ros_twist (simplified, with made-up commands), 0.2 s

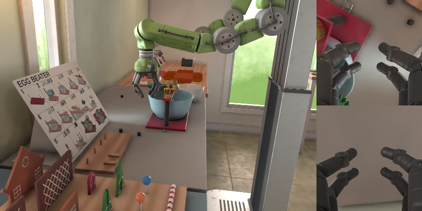R 591 -248 951, 0 0 -100, 12 99 0, 35, tips 18 -26 146, 18 26 147, -18 26 147, -18 -26 147. L 502 225 967, -1 -1 -100, 89 45 -1, 26, tips 18 21 147, 18 -21 147, -18 -21 147, -18 21 147. Base. Camera 289 1304 1269, 14 -94 -31, -99 -16 3

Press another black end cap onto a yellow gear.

right_twist: {linear: {x: 0.000, y: 0.000, z: 0.000}, angular: {x: 0.00, y: 0.00, z: 0.00}}
right_gripper: {position: 0.035}
right_thumb: {thumb_x: 0.000, thumb_y: 0.000, thumb_z: 0.000}
right_index: {index_x: 0.000, index_y: 0.000, index_z: 0.000}
right_middle: {middle_x: 0.000, middle_y: 0.000, middle_z: 0.000}
right_ring: {ring_x: 0.000, ring_y: 0.000, ring_z: 0.000}
left_twist: {linear: {x: 0.041, y: 0.168, z: -0.189}, angular: {x: -0.01, y: 0.01, z: -1.06}}
left_gripper: {position: 0.026}
left_thumb: {thumb_x: 0.000, thumb_y: 0.000, thumb_z: 0.000}
left_index: {index_x: 0.000, index_y: 0.000, index_z: 0.000}
left_middle: {middle_x: 0.000, middle_y: 0.000, middle_z: 0.000}
left_ring: {ring_x: 0.000, ring_y: 0.000, ring_z: 0.000}
cmd_vel: {linear: {x: 0.000, y: 0.000}, angular: {z: 0.00}}
